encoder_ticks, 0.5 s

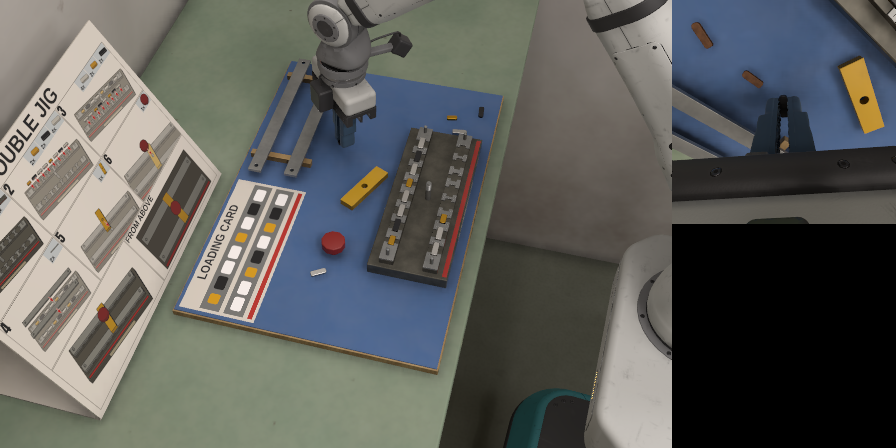R joints 15 33 99 0 48 119, 595 -141 51, 1 0 -100, -72 69 -1, 7. Torso joints 429. Camera 269 738 991, 23 -59 -77, -94 -33 -3
2217,2426,3169,2049,2592,3402,7,429

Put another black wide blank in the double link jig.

2214,2396,3204,2049,2589,3343,0,429
